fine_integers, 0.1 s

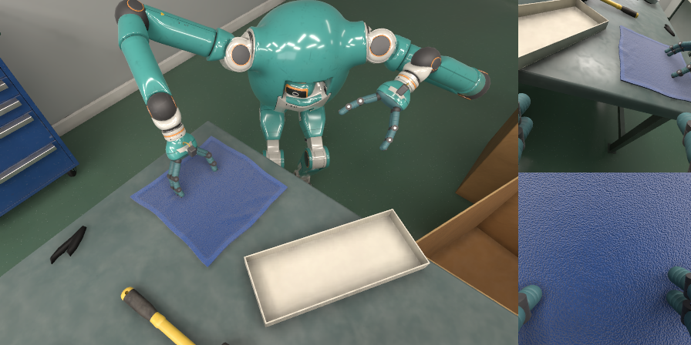R 482 -384 19, 36 24 -90, 64 -77 5, 113, tips 0 -66 145, 12 64 147, -12 65 147. L 447 97 153, 46 -71 -54, -67 -68 32, 126, tips 0 75 145, 12 -74 147, -12 -74 147. Camera 1039 -243 773, -60 5 -80, 9 100 -1
48172,-38414,1944,-27819,-10157,-6581,11320,0,-6589,14471,1151,6428,14664,-1152,6455,14656,44728,9724,15256,22151,-6940,9834,12610,0,7515,14544,1152,-7410,14652,-1151,-7410,14652

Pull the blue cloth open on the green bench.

46459,-40233,1443,-27833,-10177,-6568,11286,0,-6479,14569,1151,6467,14655,-1152,6467,14655,44719,9711,15263,22153,-6941,9836,12610,0,7515,14544,1152,-7410,14652,-1151,-7410,14652
